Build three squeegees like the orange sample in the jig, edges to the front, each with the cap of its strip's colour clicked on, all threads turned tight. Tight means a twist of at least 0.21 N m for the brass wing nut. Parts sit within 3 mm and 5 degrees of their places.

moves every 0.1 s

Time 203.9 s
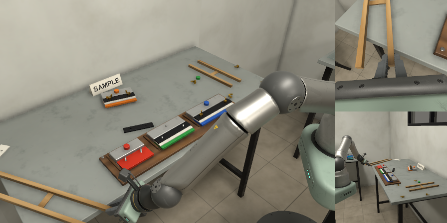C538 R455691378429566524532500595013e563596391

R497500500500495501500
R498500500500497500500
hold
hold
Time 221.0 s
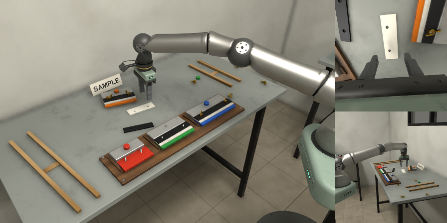C538 R475678507500600500449500586056e561615480

R500505500
R500510500
R500517500
R499522500
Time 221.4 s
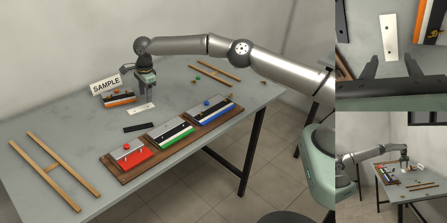C538 R475682507500600500450500586056e561617481

R499524500
R500522500
R500517500
R500510500
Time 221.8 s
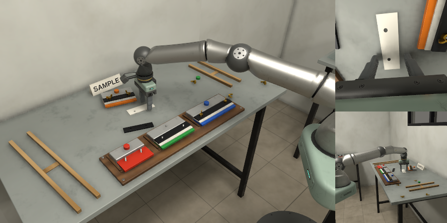C538 R475692507500600500450500586056e561621481

R500505500
R500502500
hold
R500500500500500500460
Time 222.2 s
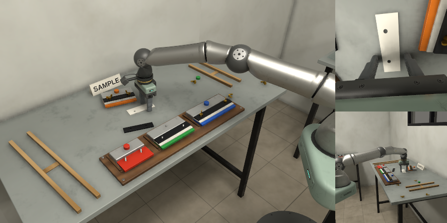C538 R475693507500600500450500586056e561622481

R500500500500500500460
R500500500500500500460
R500500500500500500490
R500500500500500500490
R500500500500500500490
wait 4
R500493500
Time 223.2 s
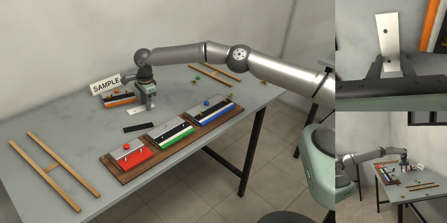C538 R475693507500600500450500586037e561622481

R500486498500502500500
R499481491500509500500e500491501
R498481484500517500500e501486499
R497486475500525500500e500483496
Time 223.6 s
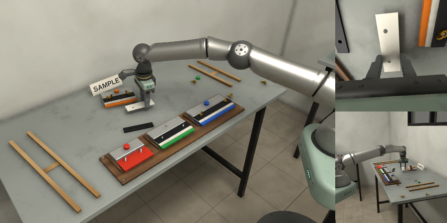C538 R474686503500600500462500592037e562617481

R496492468500531500500
R496496466499534500500
R496496466499534500500
R496495465499534500500
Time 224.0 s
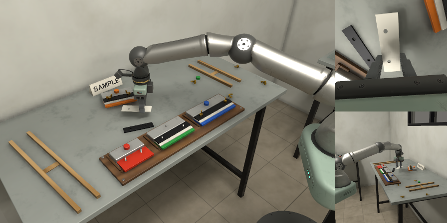C538 R472683488500600500511500599037e561610477

R496495465500535500500
R497495466500535500500
R496496466500535500500
R496495466499535500500e496492485
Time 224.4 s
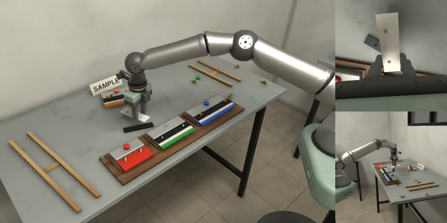C538 R470681473500600500560500580037e559604470

R496495466499535500500e496493485
R496495467500534500500e495493482
R496496465500534500500e495493480
R496496465500535500500e495493478
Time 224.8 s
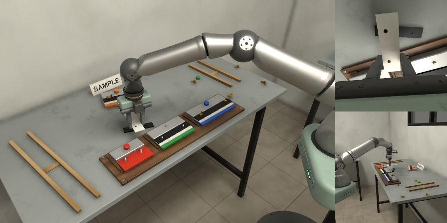C538 R469679458500600500592500538037e557601462

R496495466500535500500e495494478
R496495466500535500500e495496479
R496496467500535500500
R496495466500535501500
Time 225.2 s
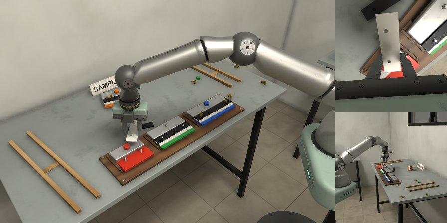C538 R467677443500600500599500485037e555599452

R496495466500535501500
R496495467500533500500
R496497469500531500500
R497501474500527500500
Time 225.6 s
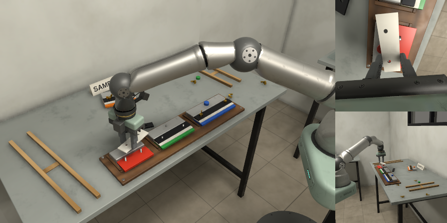C538 R465675428500600500579500439037e553598441

R498506481500520500500
R499510489499512500500
R500510495
R500507499500501500500
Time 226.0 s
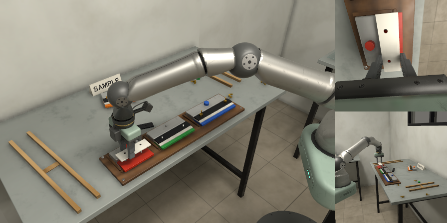C538 R465679422500600500565500424037e552600438

hold
hold
R500499501
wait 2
R500504500
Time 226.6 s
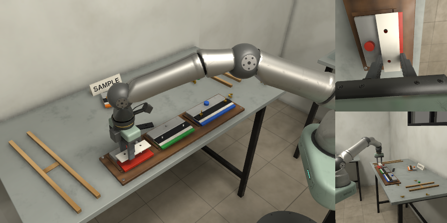C538 R465679422500600500565500424037e552601437

R500508500
R500509500
R500506500
R500505500
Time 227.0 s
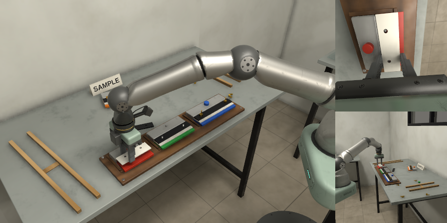C538 R465683422500600500565500424037e551602437

R500505500e499503504
R500504500
hold
hold
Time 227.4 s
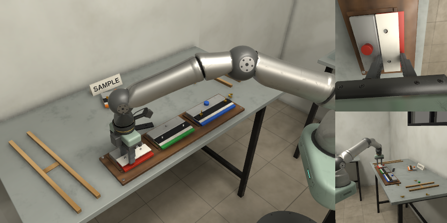C538 R465684422500600500565500424037e551603438

hold
R500500501500500500510
hold
hold
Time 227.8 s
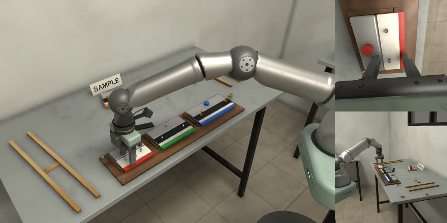C538 R465684422500600500565500424047e551603439

hold
R500496500
R500490500
R501483506500502500500
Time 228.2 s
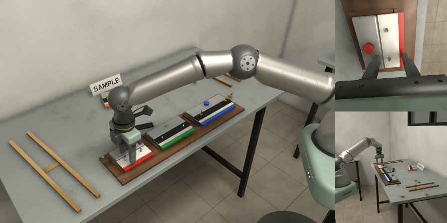C538 R465681423500600500564500424047e551602439

R503478516500504500500
R506481530500506500500
R510492544500509500500
R511501554500512500497
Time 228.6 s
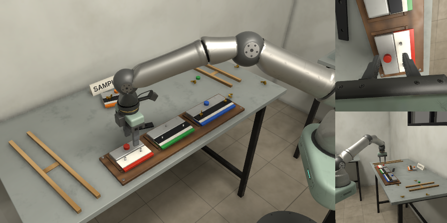C538 R468675438500600500555500416045e555595445

R512503557500513500500e511492531
R512504556500512500500
R511504554500512500500
R510504548500511500500
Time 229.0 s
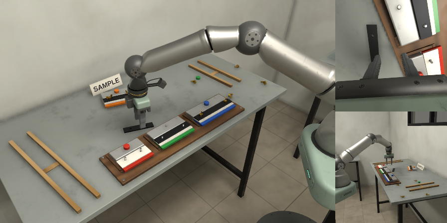C538 R473677463500600500538500408044e559592458

R508503540500509500500
R506502530500506500500
R503502518500504500500
R502501509
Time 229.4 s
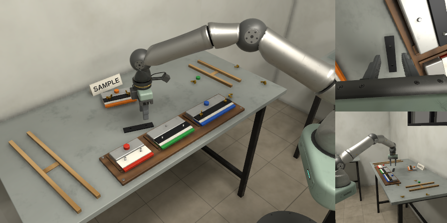C538 R475678474500600500530500405044e561592463

hold
hold
hold
R499508500
R499517499
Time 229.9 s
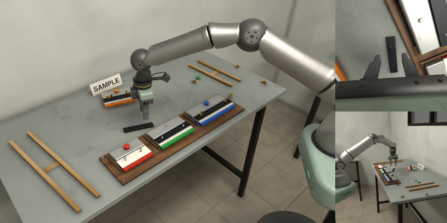C538 R475679474500600500530500405044e561593464

R499526499500499500500e494513504
R499530499e494515504
R499526500e494514502
R499517499e496509501
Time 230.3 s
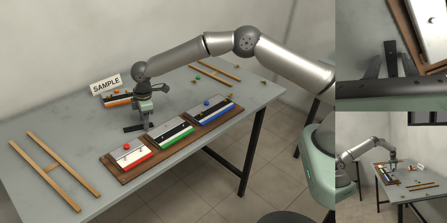C538 R475691474500600500531500405044e559599465

R500508500
hold
hold
R500500500500500500460
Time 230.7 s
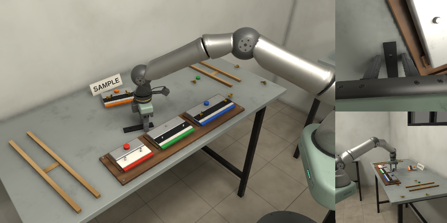C538 R475693474500600500531500405044e558600465

R500500500500500500460
R500500500500500500464
hold
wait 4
R500493499
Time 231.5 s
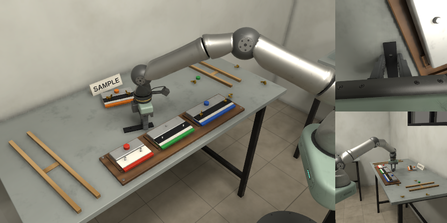C538 R475693474500600500531500405025e558600465

R500483497500499500500
R500472488500496500500
R499467476500494499500
R498472458500490499500
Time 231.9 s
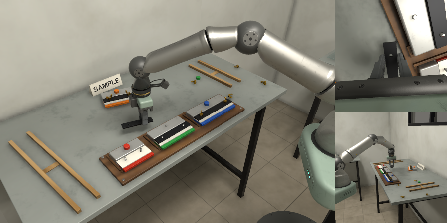C538 R474681466500600500537500407025e560594462

R498482444500485500500e500486479
R498488438500484500500e499490477
R498492441500485500500e497494476
R498497449500487500500e496498479
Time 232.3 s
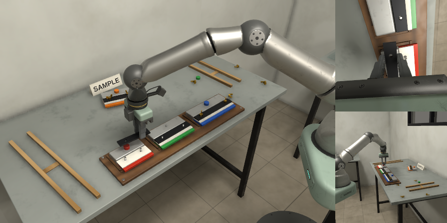C538 R474676440500600500558500419025e559589451

R499502460500490500500
R499507478500494500500
R499511491499497500500
R500508498
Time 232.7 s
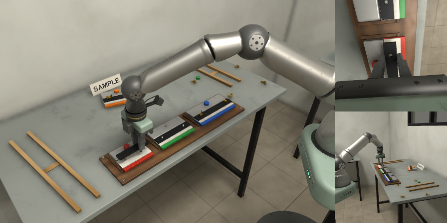C538 R473679431500600500565499424025e557590446

hold
hold
hold
R500503500
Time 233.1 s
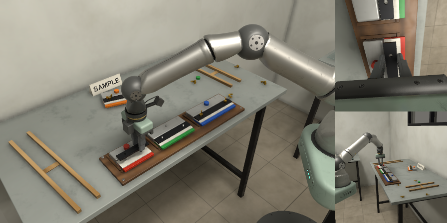C538 R473680431500600500565500424025e557591447

R500507500
R500508500
R500507500
R500506500
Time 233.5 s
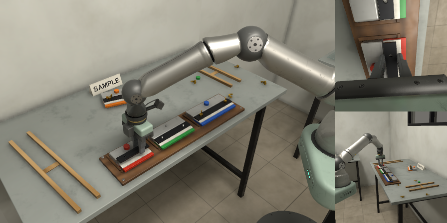C538 R473683431500600500565500424025e557592447

R500506500
hold
R500501500
hold
hold
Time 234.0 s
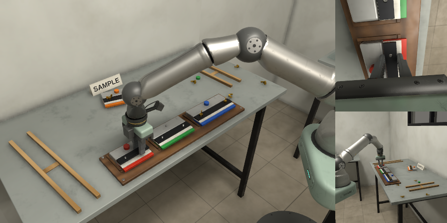C538 R473684431500600500565500424025e556593447

R500500500500500500510
hold
hold
hold
R500496501
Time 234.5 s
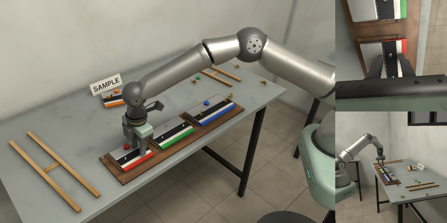C538 R473684431500600500565500424035e556593447

R500490502500499501500
R503486507499495501513
R507487516498487502500
R511490528496479504500
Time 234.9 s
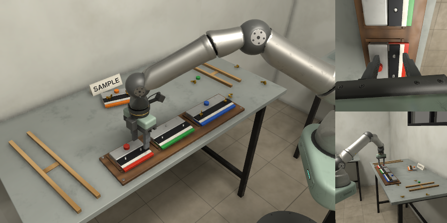C538 R475679436497600497575500434048e559588450

R516495537494472504500e520489543
R519499542493468504500e521496549
R520501543493466503500e520503548
R521500543492465502500
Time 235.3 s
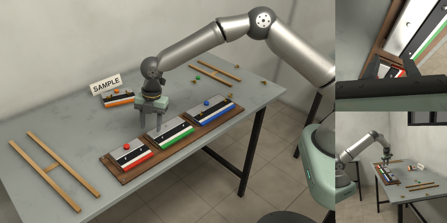C538 R484678455496599485597500477048e569586470

R521500543491466501500
R521501543491466500500
R522500543492465498500
R523500544492465497500e505526526
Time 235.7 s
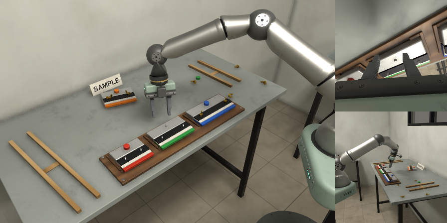C538 R493678474509596473596500530048e575593486

R523500545492466497500e501528521
R523501546493466496500e497528513
R523500545494465494500
R524500546495465493500
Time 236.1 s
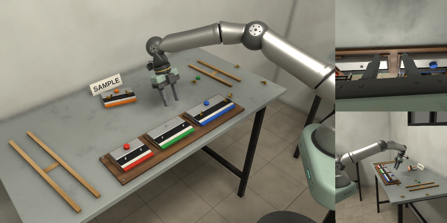C538 R503677492527592471572500569048e574605492

R524500547495466493500
R523500548496465492500
R522500548498465492500
R522499548499465491500
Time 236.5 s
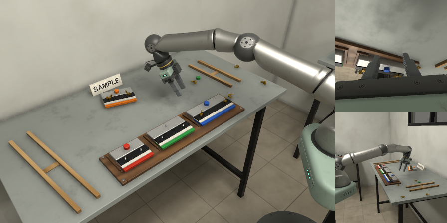C538 R514677516551585488522501598048e569615490

R522498551500465491500
R521499551502465491500
R520498551503465492500e510488510
R518498550503466492500e517484513
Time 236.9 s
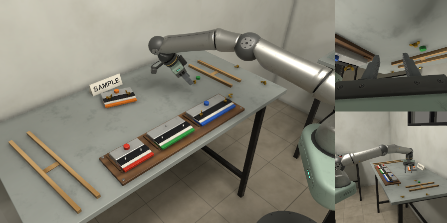C538 R523677536560579514476500597048e570615492

R516499548504467493500e518480515
R513500541504472494500
R511505532503478496500
R506510520502486497500
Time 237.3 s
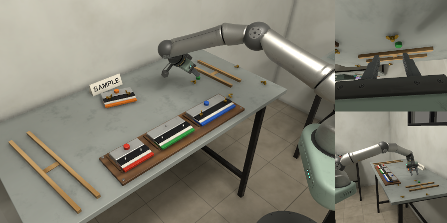C538 R530678555554572544436501577048e577608497

R503511510502493499500
R500509503
hold
R500501499
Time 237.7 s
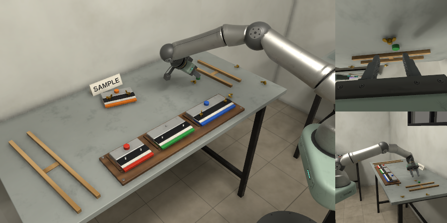C538 R530681556553571547434500575048e578608498

hold
hold
R500505500
R500511500
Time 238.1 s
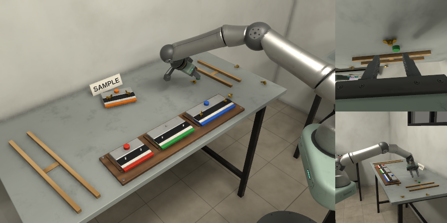C538 R530683556553571547434500575048e578608498

R500518500
R500521500
R500518500500499500500
R500512500
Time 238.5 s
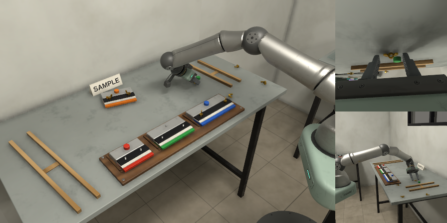C538 R530691556553571547433500574048e577613498

hold
hold
R499500499500500500460
R499500499500500500460
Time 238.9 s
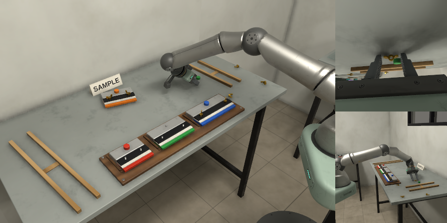C538 R530692556553571547433500574031e577613498

R500500500500500500460
hold
hold
hold
R500493499
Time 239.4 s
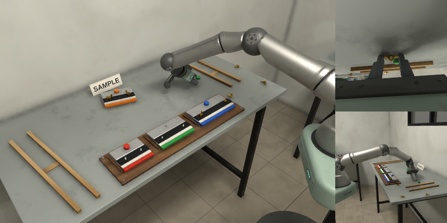C538 R530692556553571547433500574031e577613498

R498486496499500501500
R493482485496499504500e508483501
R487483471493499508500e511478502
R481489457489498512500
